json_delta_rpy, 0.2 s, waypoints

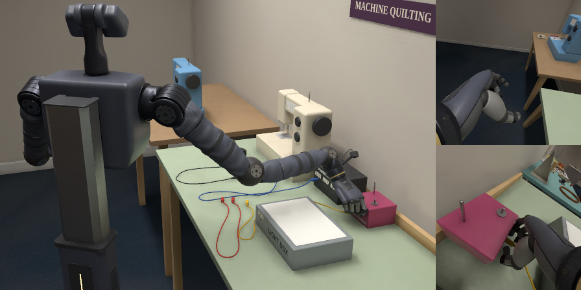R 313 -795 31, 14 -16 -98, -75 -66 0, 14, tips 17 26 107, 17 67 108, 7 43 69, -10 41 59, -22 40 54. L 535 167 193, 53 -31 -79, -50 -87 0, 48, tips 15 -4 124, 15 -89 125, 6 -43 74, -10 -40 66, -21 -39 60. Base. Camera -1309 -734 894, 90 24 -36, 25 -97 -1

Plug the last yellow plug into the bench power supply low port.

{"right": {"position": {"x": -0.9, "y": 2.9, "z": 13.8}, "grip": 0.13, "thumb": {"thumb_x": 0.3, "thumb_y": 1.9, "thumb_z": -0.7}, "index": {"index_x": -0.2, "index_y": -0.2, "index_z": 0.2}, "middle": {"middle_x": 0.0, "middle_y": 0.7, "middle_z": 3.7}, "ring": {"ring_x": 0.0, "ring_y": -0.8, "ring_z": 2.8}, "little": {"little_x": 1.0, "little_y": -1.0, "little_z": 5.0}}, "left": {"position": {"x": 0.2, "y": -0.1, "z": 0.1}, "thumb": {"thumb_x": -0.6, "thumb_y": 0.2, "thumb_z": -0.7}, "index": {"index_x": -0.1, "index_y": -0.2, "index_z": 0.0}, "middle": {"middle_x": 0.0, "middle_y": -0.3, "middle_z": -0.8}, "ring": {"ring_x": 0.0, "ring_y": 0.1, "ring_z": -0.4}, "little": {"little_x": 0.2, "little_y": 0.0, "little_z": 0.1}}}
